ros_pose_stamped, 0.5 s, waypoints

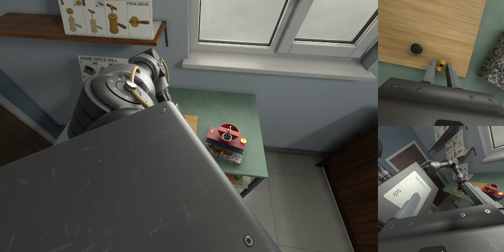R 362 -102 602, -37 93 -7, 88 32 -36, 110. L 271 459 31, 21 29 -93, 82 -58 0, 25. Head 60 54. Camera 87 63 828, 30 51 -81, 86 -51 0
right_pose: {position: {x: 0.3622, y: -0.1023, z: 0.6018}, orientation: {x: -0.514, y: -0.520, z: -0.272, w: 0.625}}
right_gripper: {position: 0.1100}
left_pose: {position: {x: 0.2711, y: 0.4588, z: 0.0305}, orientation: {x: -0.874, y: -0.451, z: -0.162, w: 0.081}}
left_gripper: {position: 0.0253}
head: {pan: 1.039, tilt: 0.942}

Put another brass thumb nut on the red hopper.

right_pose: {position: {x: 0.3621, y: -0.1023, z: 0.6019}, orientation: {x: -0.515, y: -0.520, z: -0.273, w: 0.625}}
left_pose: {position: {x: 0.3364, y: 0.4435, z: 0.1428}, orientation: {x: -0.963, y: -0.200, z: -0.176, w: 0.037}}
left_gripper: {position: 0.0131}
